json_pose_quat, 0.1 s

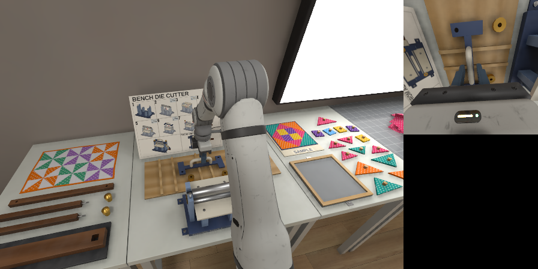R 602 0 867, 0 0 -100, -100 -1 0, 27. Base. Camera 7 132 1500, 76 -16 -63, -21 -98 0
{"arm": {"position": [0.602, 0.000, 0.867], "rotation": [0.001, -0.711, 0.703, 0.000], "gripper": 0.027}, "base": [0.000, 0.000, 0.000]}

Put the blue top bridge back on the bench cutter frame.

{"arm": {"position": [0.602, 0.000, 0.854], "rotation": [0.002, -0.711, 0.703, -0.001]}}
